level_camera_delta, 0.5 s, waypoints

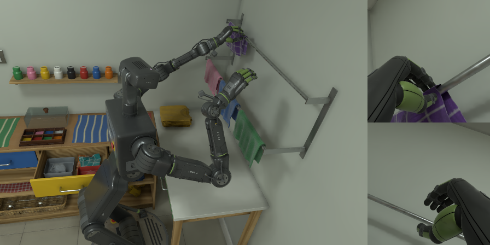R 325 523 1029, 80 9 59, 7 -100 5, 35, tips 15 22 124, 21 72 125, 4 72 125, -12 72 122, -28 75 110. L 368 492 1470, 96 13 23, -13 99 -3, 5, tips 14 -37 124, 21 -57 126, 4 -57 125, -13 -56 122, -28 -55 109. Base. Camera 1383, 6 60 79, 100 -10 0

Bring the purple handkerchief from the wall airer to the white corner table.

R501501500500500500501t500500500i500500500m500499500r500500500l500499500 L504501500500500500527t501514500i500487500m500488500r500486500l501483500 B500500500
